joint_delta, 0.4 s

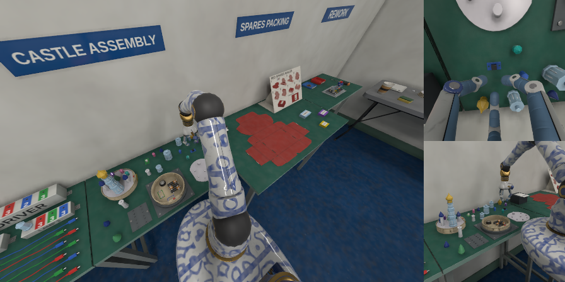R joints 20 43 9 84 -8 53 -62, 581 -129 80, 0 1 -100, 60 80 1, 30, tips 0 -23 147, 20 11 146, -20 12 147. Torso joints 515. Base. Camera 6 106 739, 56 -39 -73, -57 -82 0

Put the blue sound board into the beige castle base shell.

R500508500505497487495501t500500500i500500500m500500500 B500500500
